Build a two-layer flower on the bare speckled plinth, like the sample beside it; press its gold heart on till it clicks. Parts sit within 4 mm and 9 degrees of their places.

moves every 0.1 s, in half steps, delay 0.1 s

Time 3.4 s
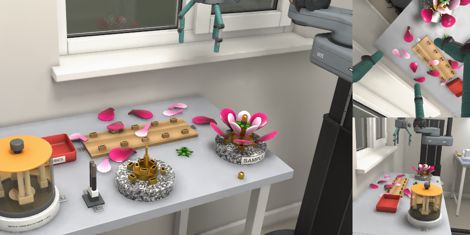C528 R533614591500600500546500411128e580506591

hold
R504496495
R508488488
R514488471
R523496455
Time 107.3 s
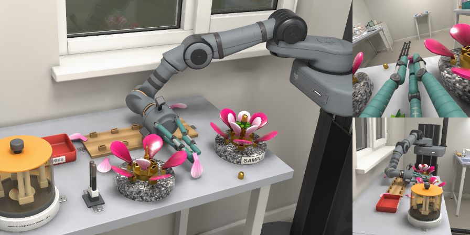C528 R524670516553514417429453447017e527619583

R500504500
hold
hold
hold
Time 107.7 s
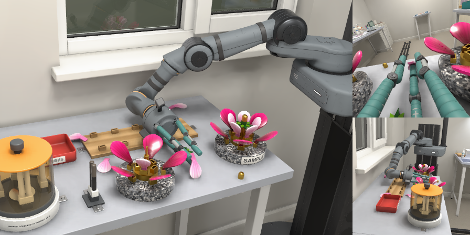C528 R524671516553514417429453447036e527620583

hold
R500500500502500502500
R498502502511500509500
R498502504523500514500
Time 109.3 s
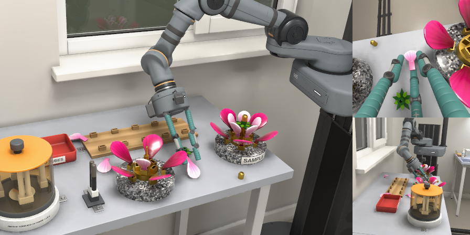C528 R522675519532580449446471421036e533568567

R493502512517500511500
R487498519
R484498525
R484494523
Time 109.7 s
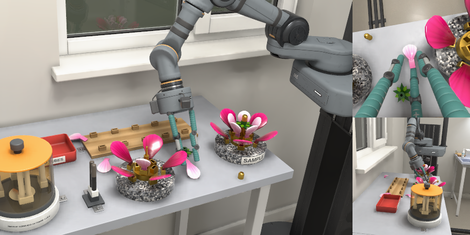C528 R521675522526587458448476418036e535565566

R489482513
R495466508
R498452506
R498450506
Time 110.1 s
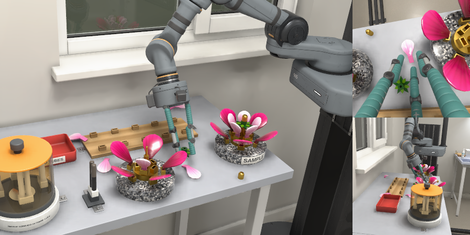C528 R519670525526587457448475418036e537561569

R498468504
hold
hold
hold
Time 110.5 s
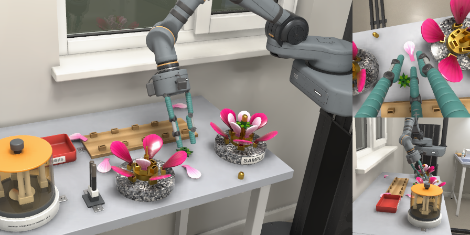C528 R518665526526587457448476418036e538559570

R514490505500492504521
R525480512499484508500
R525480512497476514500
R522488507497470518500
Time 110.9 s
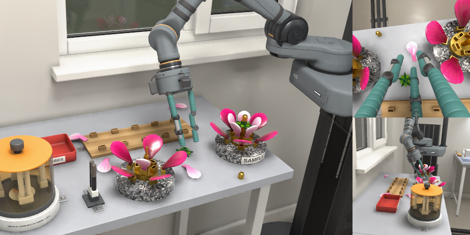C528 R522662527526588459456473414045e542554571

R518494501497466518500
R516498499497466518500
R516498499497466516500
R516498499497466516500
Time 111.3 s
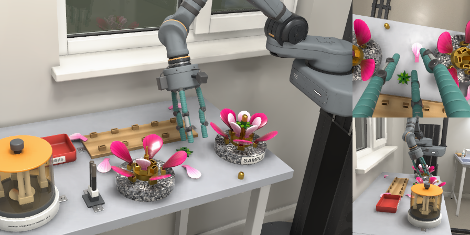C528 R526661527523590463486466407057e545551570

R512500499499466516500
R510500497499466516500
R510500495499466516500
R510502495499466516500
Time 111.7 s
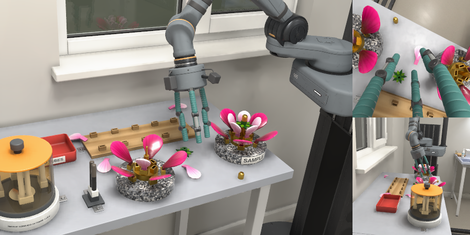C528 R528661527520592468515465408057e549549568

R508502495497466516500
R506502494497466516500e512500499
R508502495499466514500
R506502494499466514500
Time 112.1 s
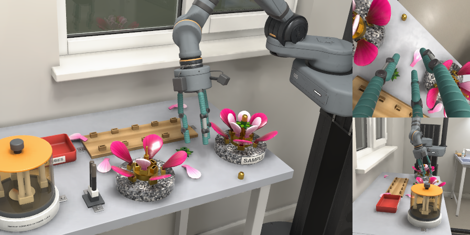C528 R530661526518594471539466414057e551548566

R507502492499466514500
R507504492501464514500
R505504492501464512500
R505504492501466512500
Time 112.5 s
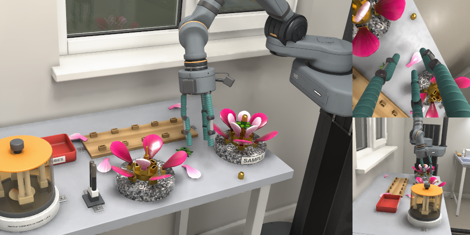C528 R531662524515596476566472430057e553548564

R503506490501466512500
R503504490501464512500
R503504490501464512500
R503506490501464510500
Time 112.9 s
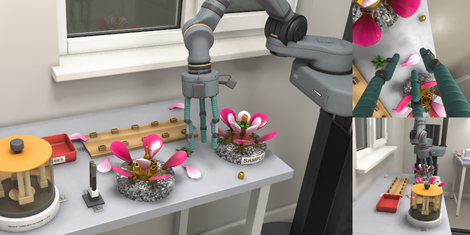C528 R532663522512597480584480450057e555548561

R501506490501464510500
R499506490501464510500
R499506488501464510500
R499506488503464510500
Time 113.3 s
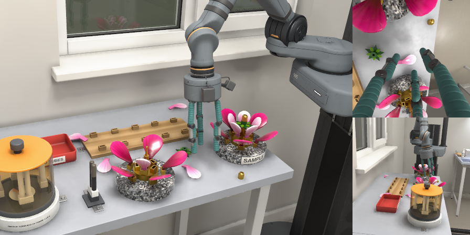C528 R532664520510598484595486472057e556549557

R499508488503464510500
R497510488503464508500
R495510486503464508500
R495508486503466508500
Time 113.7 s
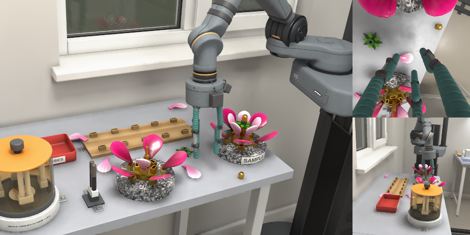C528 R532666517507599489600493499057e556550553

R493510484503464508500
R491514481503464508500
R487516479504464506500
R483520479506466506500
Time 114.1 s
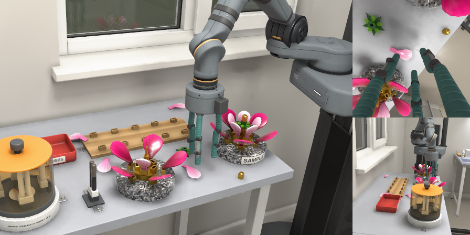C528 R529669513503600493596499529057e556554547

R483522481504476504500
R485522483502486502500
R489514491500494502500
hold
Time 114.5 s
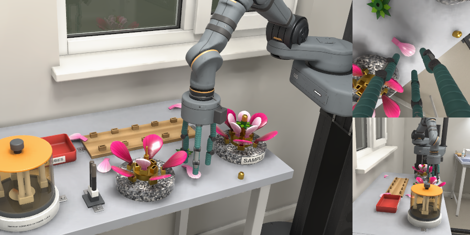C528 R526673509502600496591500541057e554558543

hold
hold
R502516498
R502532498502500500500
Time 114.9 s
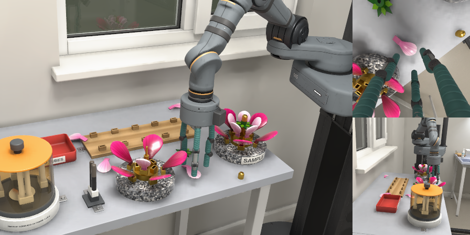C528 R526673509502600495591500541057e554559542

R502534498
R500528500
R500518500
R500512500
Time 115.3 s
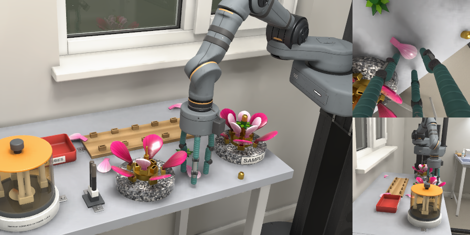C528 R527680509502600497591500541057e552563540

hold
hold
R500500500
R500500500500500500476
hold
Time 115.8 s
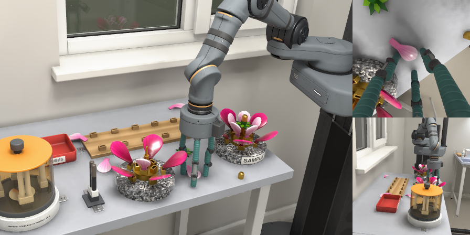C528 R526681509502600496591500541057e552563540

hold
hold
hold
hold
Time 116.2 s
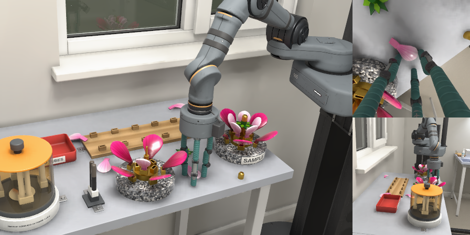C528 R526681509502600496591500541046e552563540

hold
hold
R500496500
R500490500
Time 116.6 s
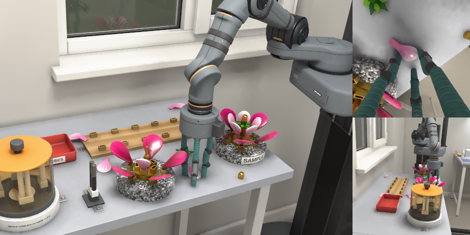C528 R526681509502600496591500541045e552563540

R500484500
R500480500
R500478500
R500476500
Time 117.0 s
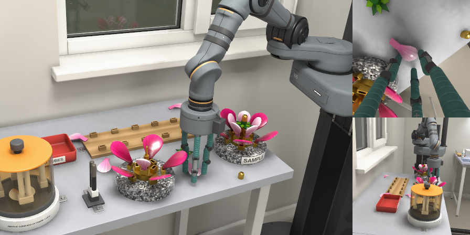C528 R526677509502600496591500541045e553560541

R500480500
R500490500
R500498500
hold
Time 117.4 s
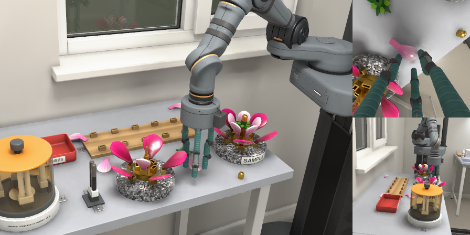C528 R526674509502600496591500541045e554559542

hold
R508494495492514503500
R517486487484526507500
R523478487479530509500
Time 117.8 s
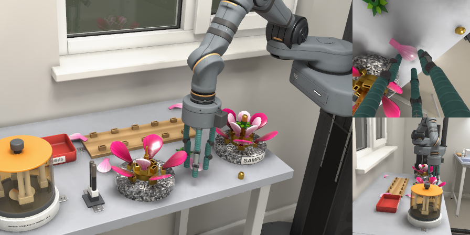C528 R529672507497599489595506529045e556556544

R523474488479528509500
R521470483480528507500
R519464481478528507500
R517458483477528509500
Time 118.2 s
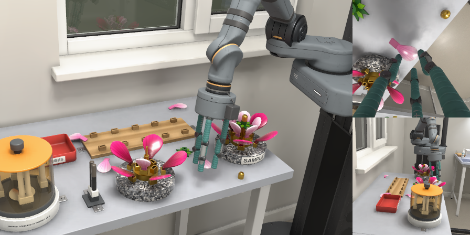C528 R533666504488596476598514509045e564548550

R511454483479528509500
R501450482481530509500
R491450481481528509500
R481452485481528509500
